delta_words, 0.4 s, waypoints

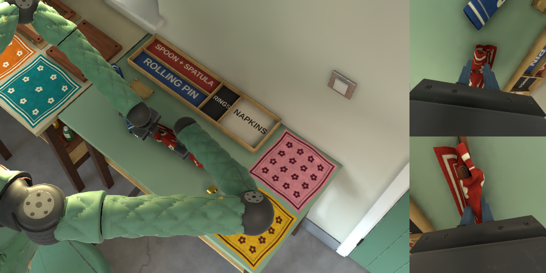R -53 1779 872, 3 100 4, -60 5 -80, 16. L -191 1733 943, 15 97 20, 57 -25 78, 26. Base. Camera 1809, 0 88 47, 100 0 0

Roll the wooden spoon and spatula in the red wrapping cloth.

R away 2 tipnear 12 tipleft 9 close 4 L left 1 up 10 away 7 tipnear 5 cw 1 open 2 B500500500
